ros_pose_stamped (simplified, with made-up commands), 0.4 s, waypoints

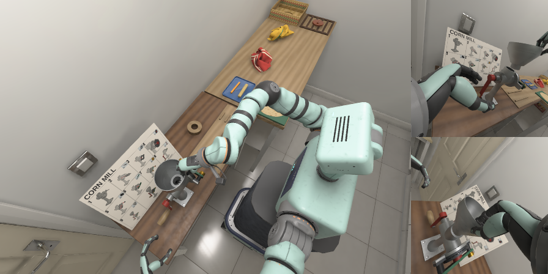R 427 235 342, 15 9 -98, 84 52 18, 0, tips 13 32 104, 18 42 105, 5 42 105. L 382 466 210, -10 -93 -35, -99 10 2, 55, tips 13 -5 105, 17 -72 105, 3 -73 105. Base. Camera 244 391 982, 27 -43 -86, -85 -53 0
right_pose: {position: {x: 0.4274, y: 0.2347, z: 0.3416}, orientation: {x: 0.484, y: 0.870, z: 0.078, w: 0.044}}
right_gripper: {position: 0.0000}
right_thumb: {thumb_x: 0.0125, thumb_y: 0.0315, thumb_z: 0.1043}
right_index: {index_x: 0.0181, index_y: 0.0418, index_z: 0.1054}
right_middle: {middle_x: 0.0048, middle_y: 0.0425, middle_z: 0.1054}
left_pose: {position: {x: 0.3817, y: 0.4656, z: 0.2102}, orientation: {x: 0.555, y: -0.606, z: 0.375, w: 0.429}}
left_gripper: {position: 0.0549}
left_thumb: {thumb_x: 0.0126, thumb_y: -0.0051, thumb_z: 0.1045}
left_index: {index_x: 0.0173, index_y: -0.0725, index_z: 0.1052}
left_middle: {middle_x: 0.0033, middle_y: -0.0727, middle_z: 0.1047}
base: {forward: 0.0000, left: 0.0000, turn_left: 0.000}

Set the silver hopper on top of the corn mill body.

right_pose: {position: {x: 0.4315, y: 0.2347, z: 0.3375}, orientation: {x: 0.484, y: 0.870, z: 0.083, w: 0.049}}
right_thumb: {thumb_x: 0.0146, thumb_y: 0.0473, thumb_z: 0.0984}
right_index: {index_x: 0.0167, index_y: 0.0330, index_z: 0.1016}
right_middle: {middle_x: 0.0044, middle_y: 0.0356, middle_z: 0.1016}
left_pose: {position: {x: 0.3816, y: 0.4656, z: 0.2101}, orientation: {x: 0.555, y: -0.606, z: 0.375, w: 0.429}}
left_thumb: {thumb_x: 0.0128, thumb_y: -0.0051, thumb_z: 0.1045}
left_index: {index_x: 0.0173, index_y: -0.0727, index_z: 0.1052}
left_middle: {middle_x: 0.0033, middle_y: -0.0730, middle_z: 0.1048}
